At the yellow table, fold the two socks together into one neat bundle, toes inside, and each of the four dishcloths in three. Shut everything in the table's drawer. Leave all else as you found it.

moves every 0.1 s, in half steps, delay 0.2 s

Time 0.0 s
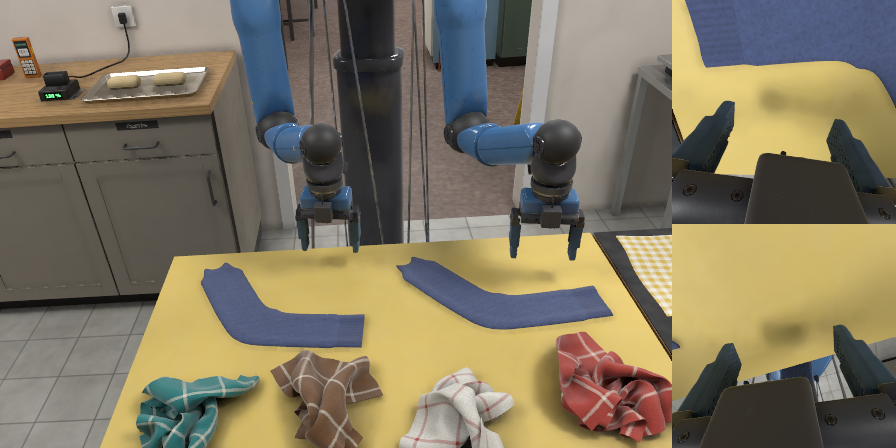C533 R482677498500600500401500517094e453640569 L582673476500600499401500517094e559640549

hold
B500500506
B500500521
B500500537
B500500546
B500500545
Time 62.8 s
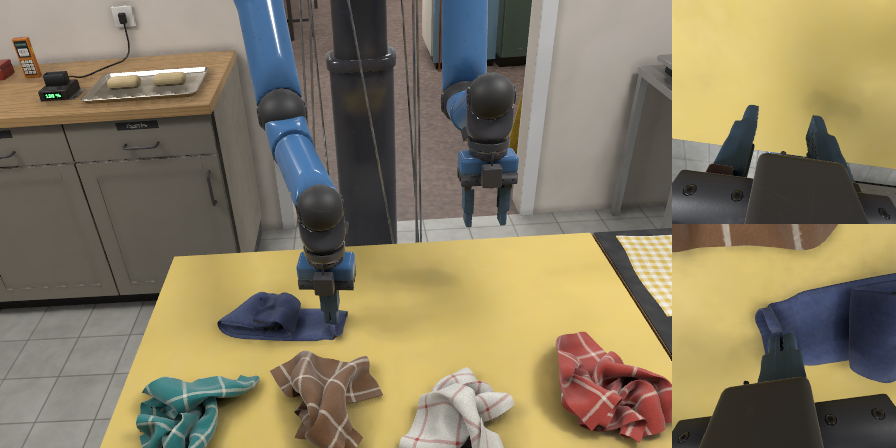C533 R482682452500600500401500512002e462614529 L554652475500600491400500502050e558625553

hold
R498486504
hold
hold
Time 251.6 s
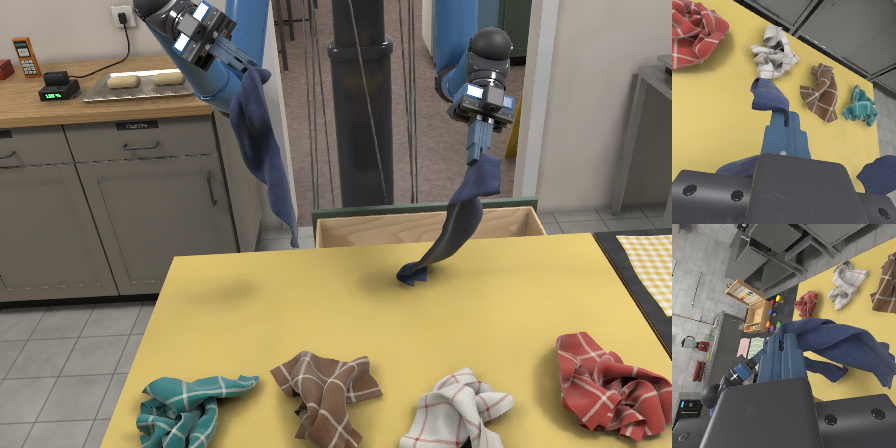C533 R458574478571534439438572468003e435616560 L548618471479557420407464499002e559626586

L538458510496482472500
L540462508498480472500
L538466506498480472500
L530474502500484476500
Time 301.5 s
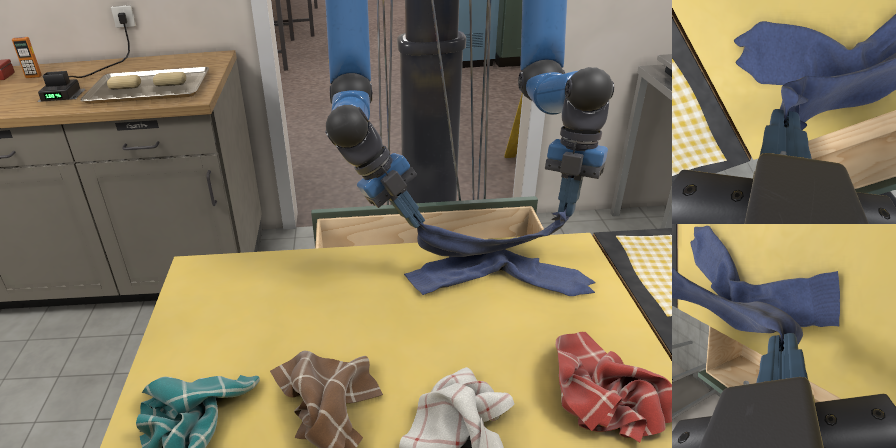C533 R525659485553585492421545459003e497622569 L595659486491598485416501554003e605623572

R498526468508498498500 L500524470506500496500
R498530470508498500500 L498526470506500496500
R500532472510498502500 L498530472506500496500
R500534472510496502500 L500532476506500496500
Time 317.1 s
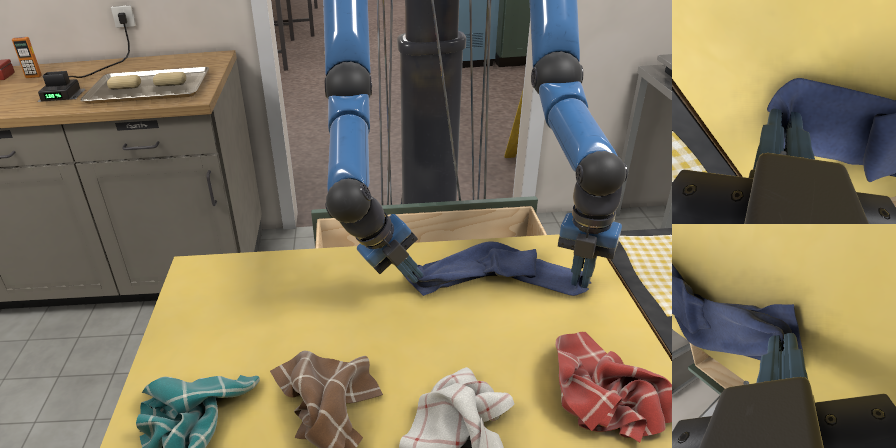C533 R523680475551585516423553465003e496608543 L600685469500600500414500551004e604612548

L500496502
hold
L500498500500500500490
hold
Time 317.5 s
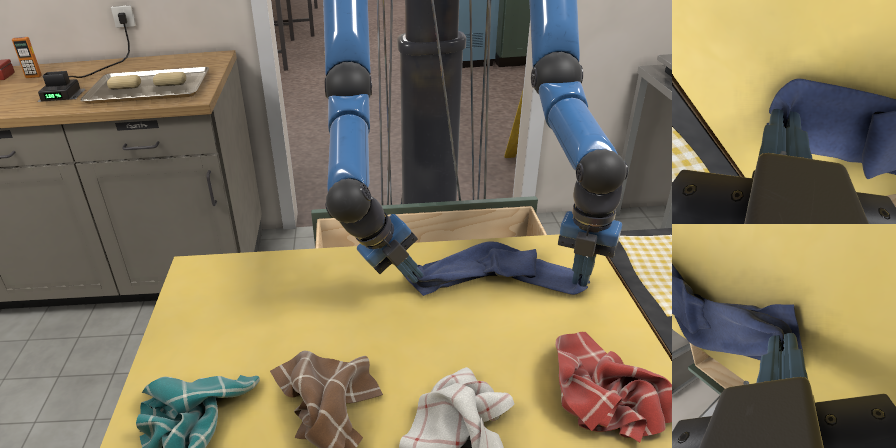C533 R523680475551585516423553465003e496608543 L600685470500600500414500551004e604612548

hold
hold
L498488502
L496476504
L492468506498500498500
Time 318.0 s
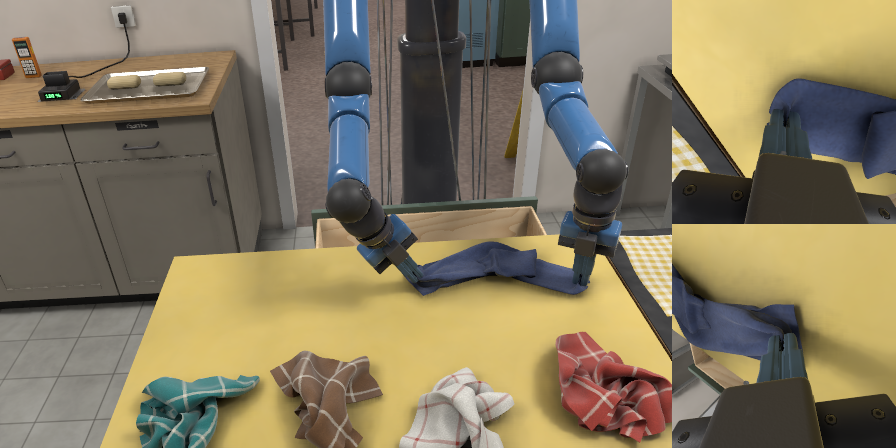C533 R523680475551585516423553465003e496608543 L600684470500600501414500551004e604612548

L488462508498500496500
L482460512496498492500
L478462514494496490500
L476468514494494488500
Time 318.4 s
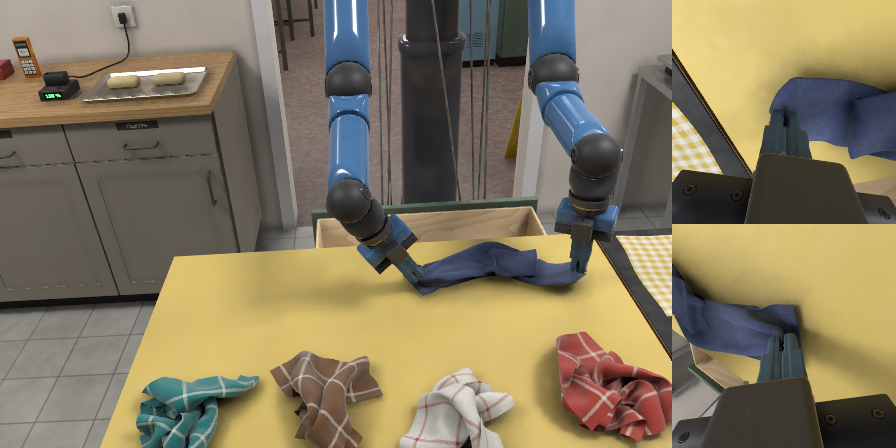C533 R523680475551585516423553465003e496608543 L598677471502600499414502550004e603614551

L474474516494494484500
L470476518492496482500
L466478520490496482500
L462480520490494482500
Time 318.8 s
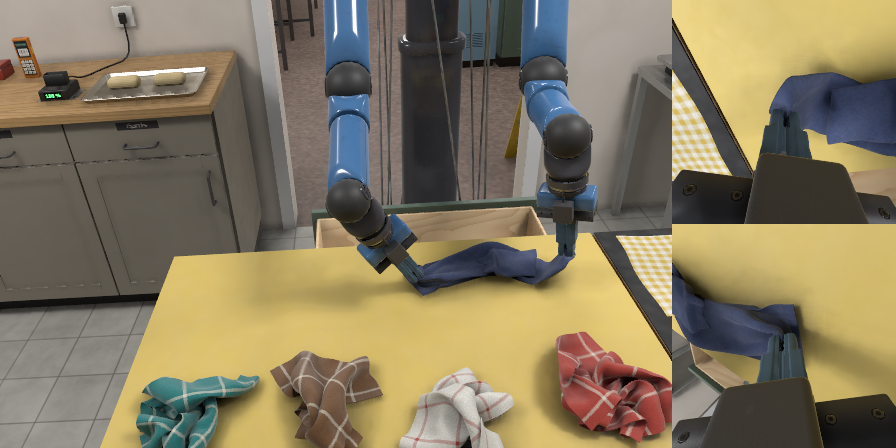C533 R523680475551585516423553465003e496608543 L591669475515599493413516546004e598617558

L462484520490494480500
L462488518490494478500
L460494518490494476500
L460502518490494474500
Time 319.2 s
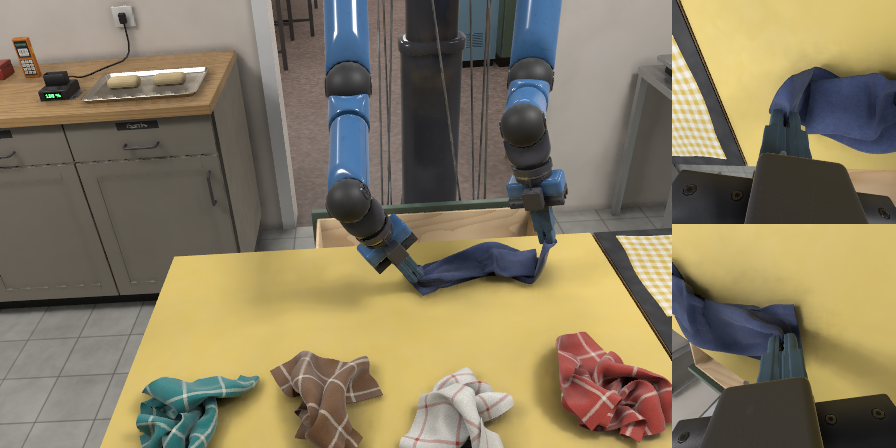C533 R523680475551585516423553465003e496608543 L584666479528595487414531541004e594618561

L458508516488494472500
L458514514488494472500
L460518512490494472500
L466522510490494472500
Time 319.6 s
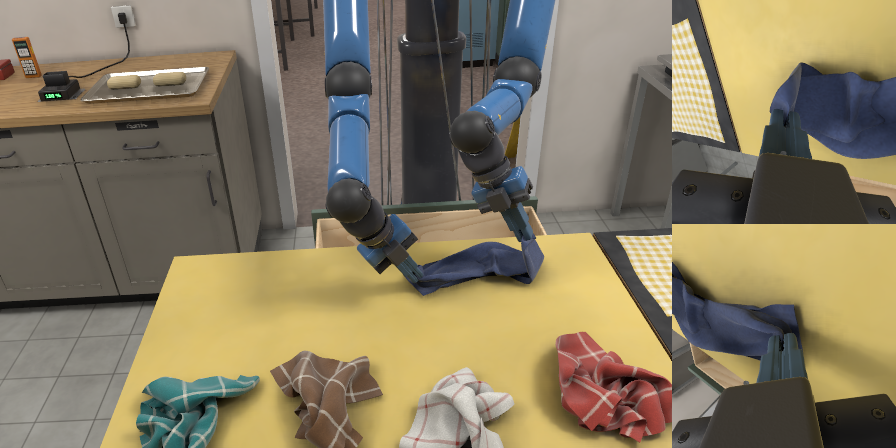C533 R523680475551585516423553465003e496608543 L575667483547586480421551533004e588618563

L470524510490494474500
L476532510492494478500
L480536508492496480500
L486532504494498484500
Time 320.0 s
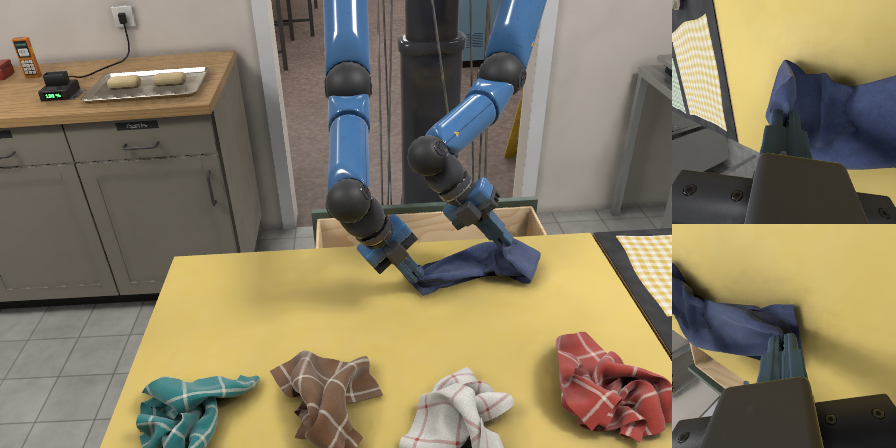C533 R523680475551585516423553465003e496608543 L567673485566571477433570524004e576613560

L492522504496498490500
L496510504
hold
L500500500
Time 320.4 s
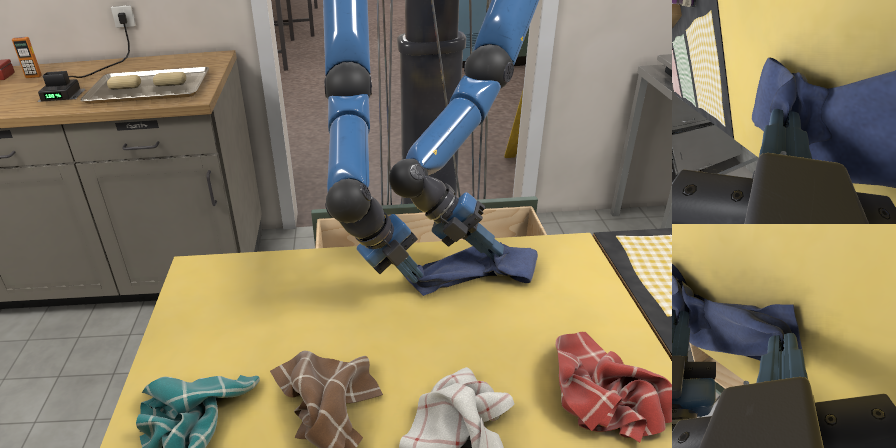C533 R523680475551585516423553465003e496608543 L565678486573564476439577520004e570608556

hold
hold
L494502502498500494500
L488504504498500490500
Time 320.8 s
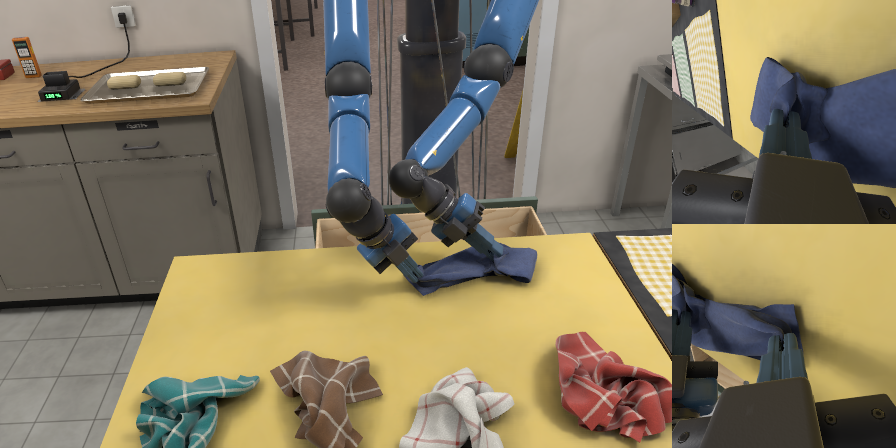C533 R523680475551585516423553465003e496608543 L565679486572565476439576521004e570608555

L484504504496500488500
L486504506496500490500
L492500506
hold
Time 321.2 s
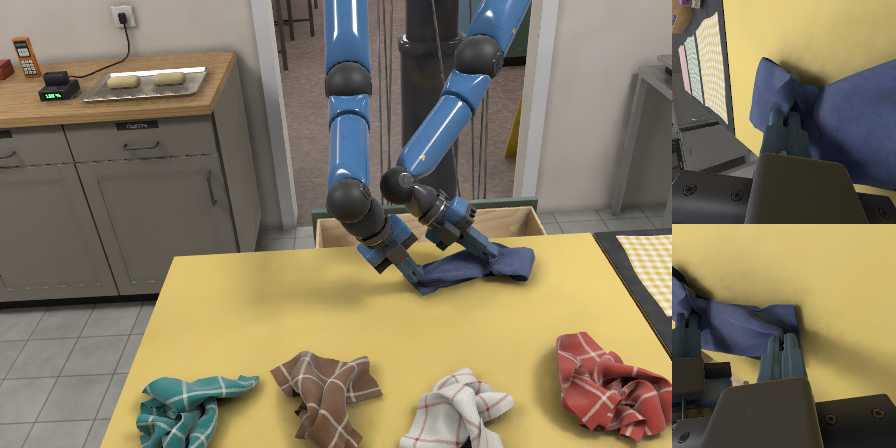C533 R523680475551585516423553465003e496608543 L562680487577558474445582518003e560598549

hold
hold
hold
hold
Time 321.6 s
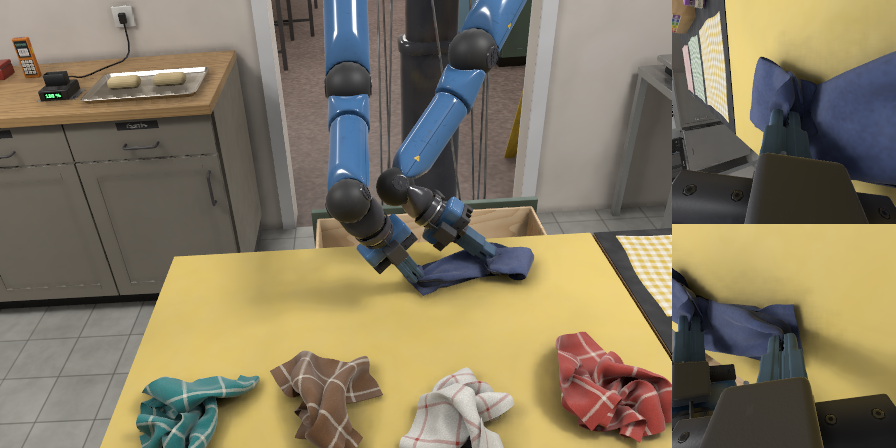C533 R523680475551585516423553465003e496608543 L561680487577558474445582518003e560597549

hold
hold
hold
L500498500500500500509
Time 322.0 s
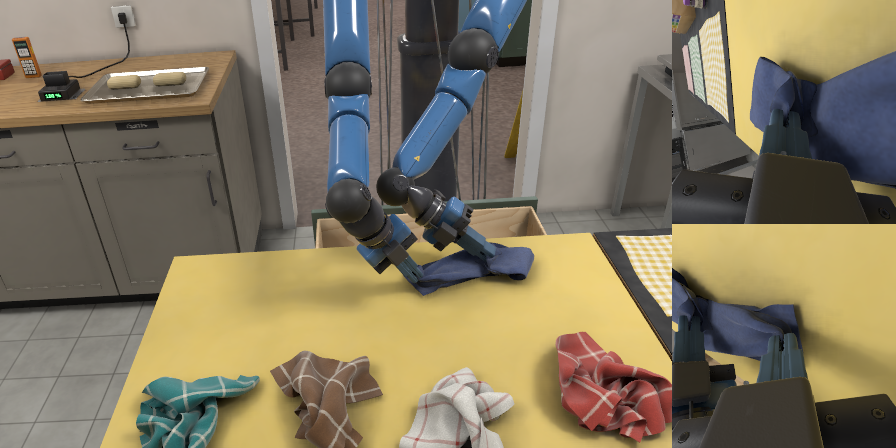C533 R523680475551585516423553465003e496608543 L561680487577558474445582518003e560597549

hold
L500500500500500500510
L500500500500500498506e490480488
L500498500500500498495e488480488
L498498500500500500500e496492496
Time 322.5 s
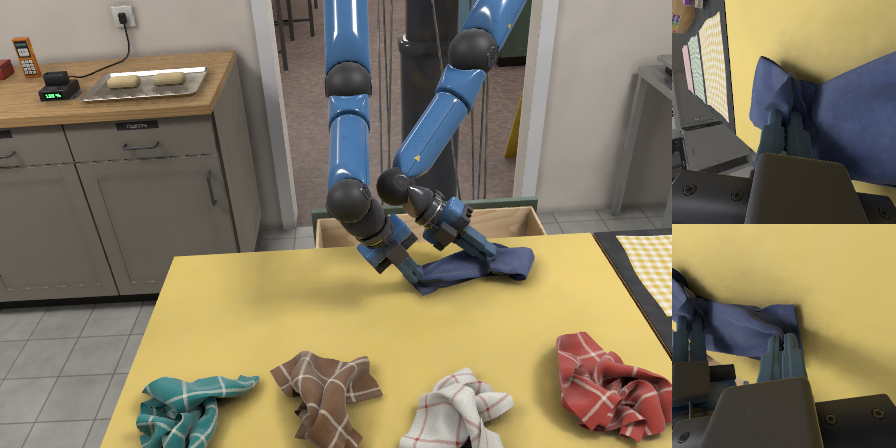C533 R523680475551585516423553465003e496608543 L562680487577558474445582519013e559596548

Le500498500
L500498500500500500503
L500498500500500500507
Le508510506
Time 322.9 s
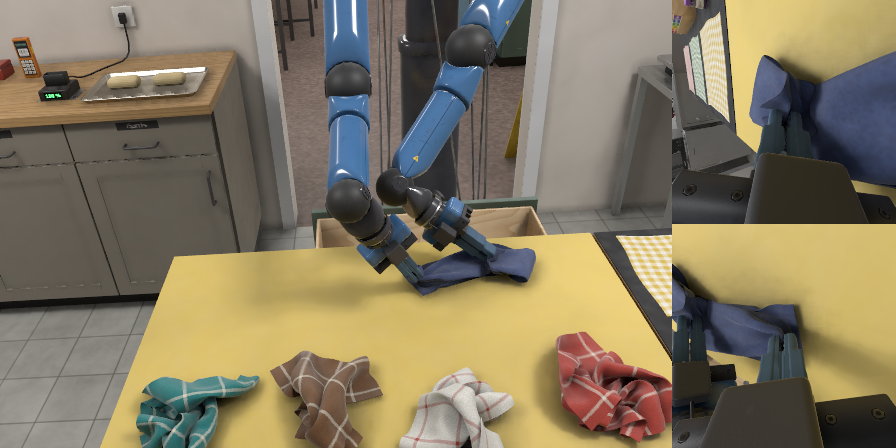C533 R523680475551585516423553465003e496608543 L561679487578557474446582519006e558595547

L498498502500500500507
L492496504e496498502
L486492506e486484496
L482492508e484480496
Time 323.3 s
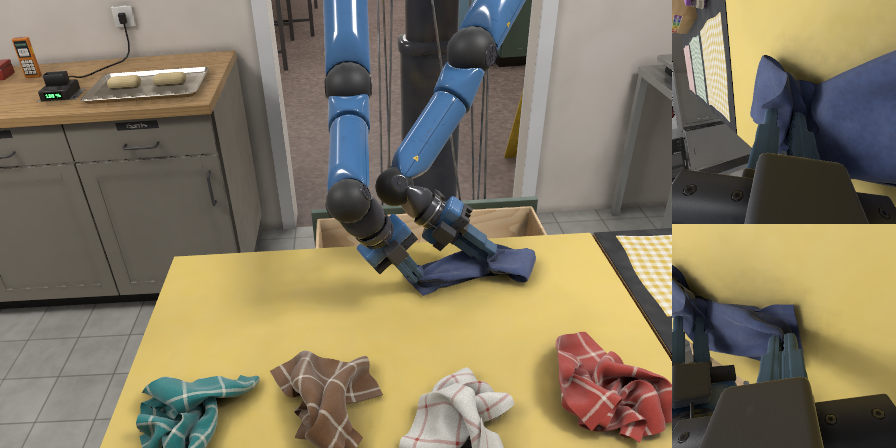C533 R523680475551585516423553465003e496608543 L561679488578557474446582519014e558596548

L482492506500500502503e496502506
L486488498500500506500e524542526
L494484500502500508500e548568544
L502476504504500514500e556570548
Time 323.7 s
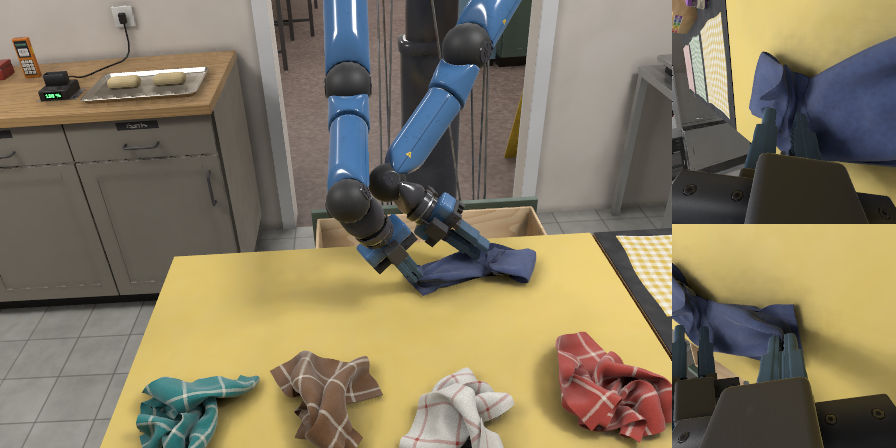C533 R523680475551585516423553465003e496607543 L557677488576559474444581519017e559597550

L502468504506500522500
L502466502506500526503
L502468500508500528500
L502472500508502530500
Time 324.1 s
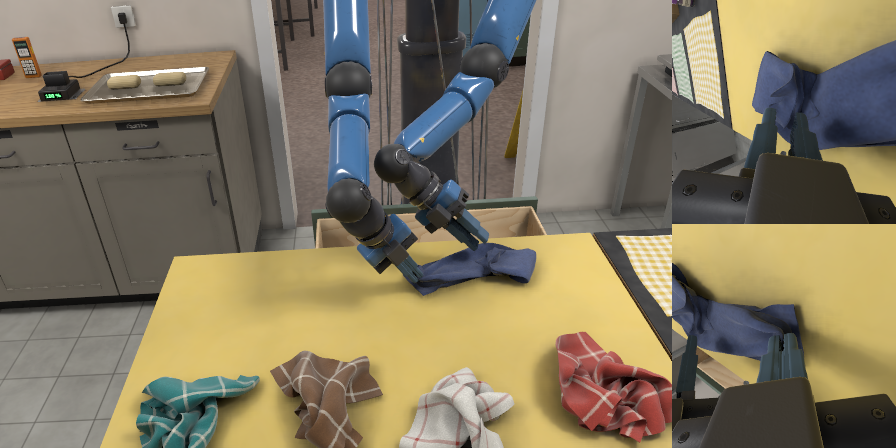C533 R523680475551585516423553465003e496608543 L557671489566571477432570522020e571610559

L506478498506502530500
L510482498504500528503
L516486496504500528500
L524488496504500528500
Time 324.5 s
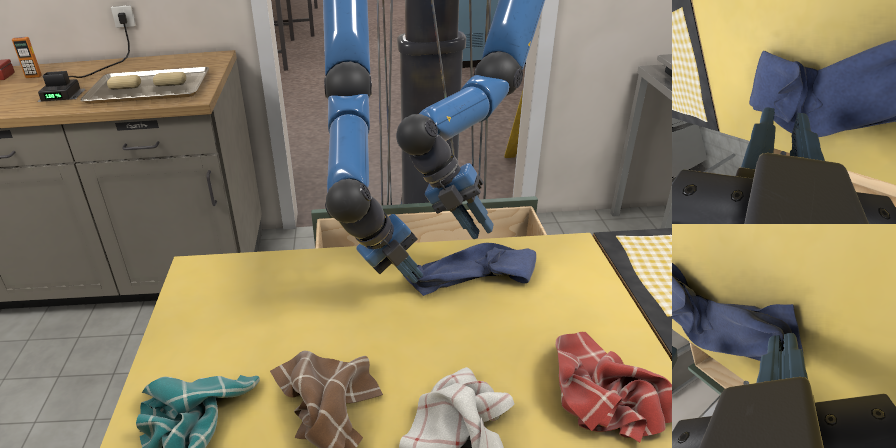C533 R523680475551585516423553465003e496608543 L558665488548585480419552526023e579615563

L530488494504498528500
L534490494502498530504
L540492492500498530500
L546492492500498528500
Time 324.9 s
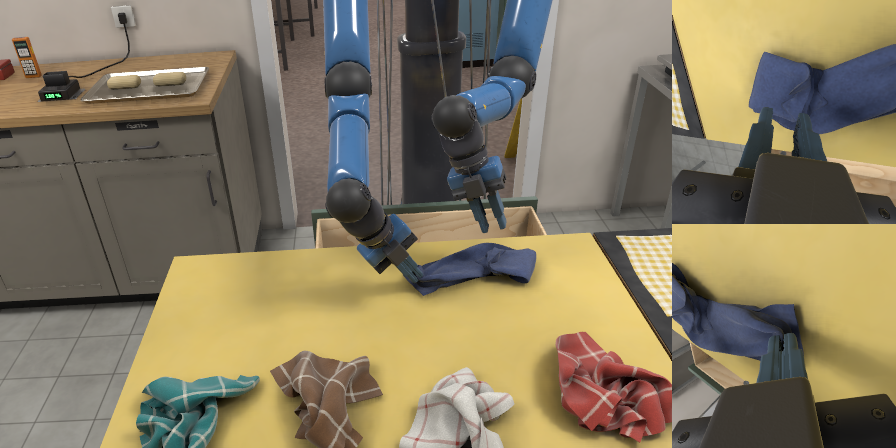C533 R523680475551585516423553465003e496608543 L563663487531594483410534527027e585618565

L550494490500498528500
L548496490500498528500
L540498494500498522500
L528498494500498514503
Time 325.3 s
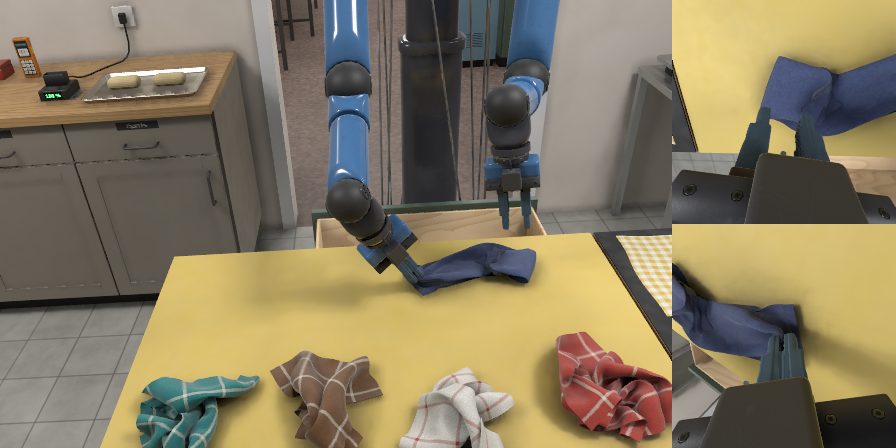C533 R523680475551585516423553465003e496608543 L573662485509598483404513525027e594621568

L514500498500500506500
L502500500
hold
hold
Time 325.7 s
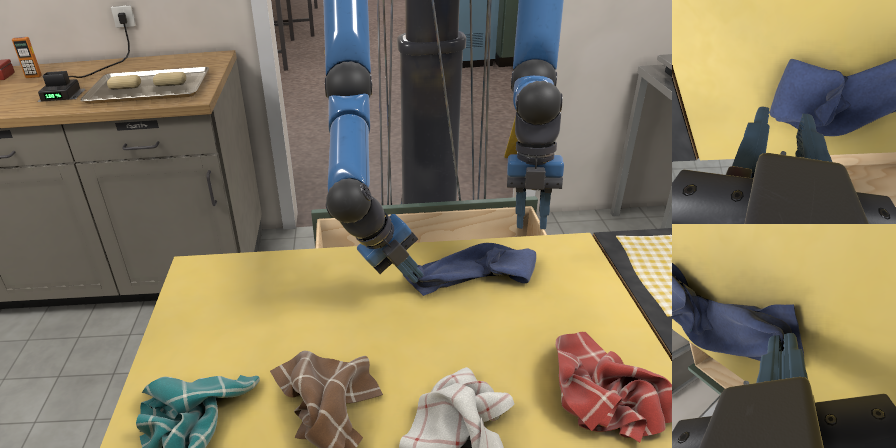C533 R523680475551585516423553465003e496608543 L578662484500599483403504525030e599622569

hold
hold
R502486502 L512498504498502504500
R506472504498502502500 L526498508498502506500
R514460506496504506500 L538498512496504508500
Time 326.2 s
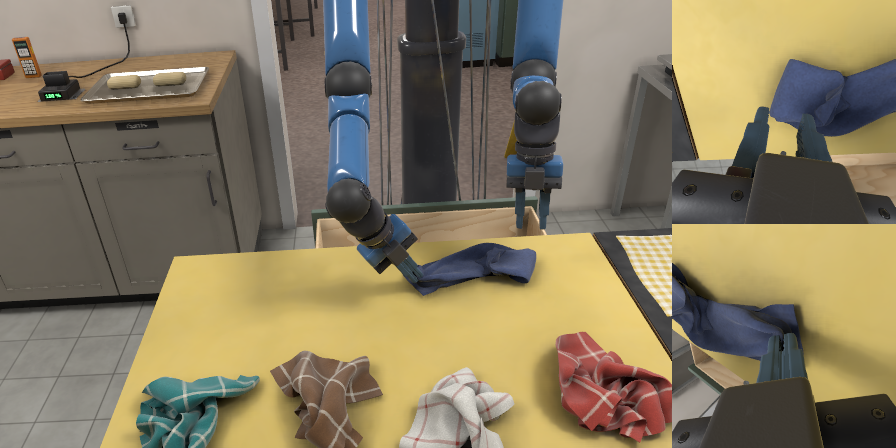C533 R523680475551585516423553465003e496608543 L578661484500599483403504525030e599622570

R520452508494506508500 L546496516496506510500
R522452508494506508500 L550496518496508510500
R526456510496508508500 L548496518496508508500
R528460512496510508500 L546496516496506508500
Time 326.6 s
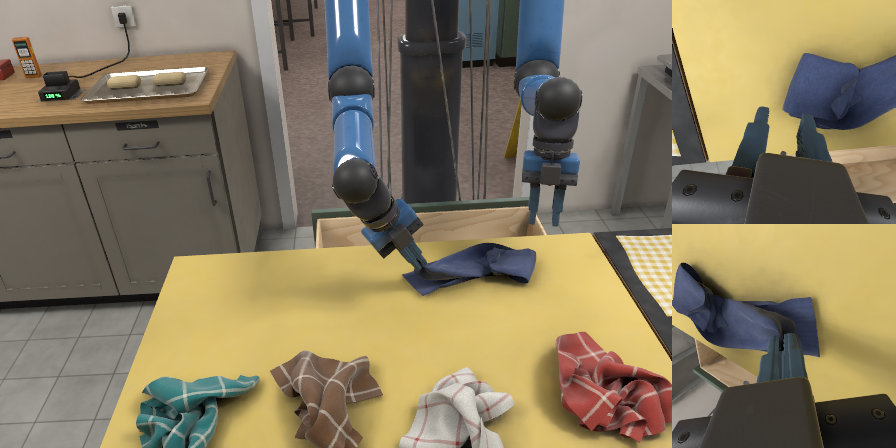C533 R526671476547588511419547466003e499613551 L587661487492598481404498529030e604624576

R532462514494510510500 L548496518496506510500
R536464516494512510500 L548496520496508510500
R540466518494516510500 L548496520496508508500
R542472518494518512500 L546496520496506508500
